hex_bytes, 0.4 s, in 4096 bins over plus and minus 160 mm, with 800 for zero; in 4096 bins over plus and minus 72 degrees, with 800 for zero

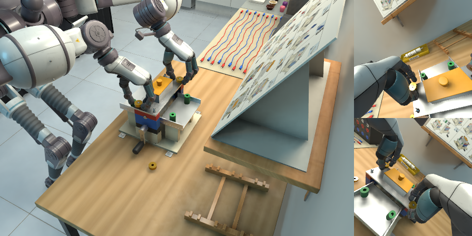R -125 632 759, 0 100 -2, 96 0 -28, 26, tips 21 35 153, 34 80 155, 9 83 155. L 13 632 897, -2 100 0, -96 -2 28, 26, tips 22 -36 152, 34 -83 154, 9 -83 154. Base. Camera 1607, 1 68 73, 100 -1 0

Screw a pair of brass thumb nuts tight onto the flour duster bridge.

7EE8077FE7F98016C4F7180F8767E77F87BA7EF7FA7B87EA7FB7F17FC8047FF677FFF84C5AD6FC7DE90B7987EE92C775800805801
